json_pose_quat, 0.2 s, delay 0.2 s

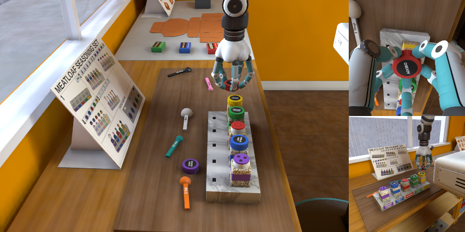R 465 -62 161, 0 -1 -100, -66 75 -1, 40, tips 0 -27 145, 26 -9 145, 17 23 146, -17 23 146, -26 -8 146. Base. Camera 539 927 660, 10 -84 -53, -100 -9 -4
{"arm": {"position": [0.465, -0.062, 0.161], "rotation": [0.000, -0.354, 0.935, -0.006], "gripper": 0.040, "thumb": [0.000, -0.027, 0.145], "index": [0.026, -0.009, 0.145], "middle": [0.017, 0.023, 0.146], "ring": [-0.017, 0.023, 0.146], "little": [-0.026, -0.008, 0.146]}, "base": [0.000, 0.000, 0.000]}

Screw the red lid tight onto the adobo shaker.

{"arm": {"position": [0.458, 0.060, 0.193], "rotation": [0.000, -0.619, 0.786, -0.002], "gripper": 0.025, "thumb": [0.000, -0.017, 0.141], "index": [0.011, -0.003, 0.138], "middle": [0.007, 0.009, 0.138], "ring": [-0.007, 0.009, 0.138], "little": [-0.009, -0.003, 0.138]}}
